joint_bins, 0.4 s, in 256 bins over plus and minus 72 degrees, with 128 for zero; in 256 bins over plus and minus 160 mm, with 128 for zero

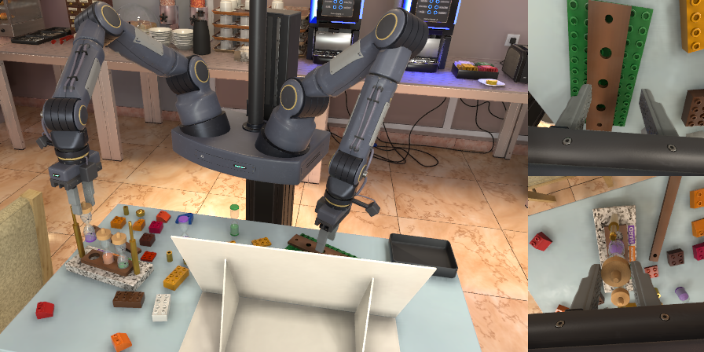R joints -2 55 14 69 -35 65 -69, 590 -123 185, 0 0 -100, -99 -12 -1, 32. L joints 61 33 20 124 -53 24 -92, 284 379 67, 1 -13 -99, 100 -10 3, 54. Torso joints 526. Base. Camera 1158 632 742, -78 -39 -48, -46 89 3

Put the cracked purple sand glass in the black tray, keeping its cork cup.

124 118 133 133 135 134 132 1 145 138 163 118 174 151 107 106 128 128 128 128
